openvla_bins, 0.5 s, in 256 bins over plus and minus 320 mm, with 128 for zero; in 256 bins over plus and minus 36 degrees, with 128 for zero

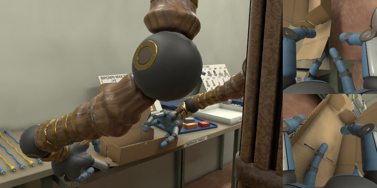R 39 193 1181, -72 49 -48, -62 -17 76, 163, tips 0 -86 180, 50 0 179, -2 97 179, -19 -2 178. L -168 242 904, 31 44 84, 92 7 -38, 58, tips 0 47 179, 60 0 179, 0 -31 180, -12 0 179. Base. Camera 442, 0 -99 -17

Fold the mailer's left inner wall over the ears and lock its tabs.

128 128 128 128 128 128 186 128 129 128 128 128 128 130 125 129 126 129 129 133 110 134 128 188 138 74 128 128 128 128 128 128 128 129 128 128 128 128 128 128 128
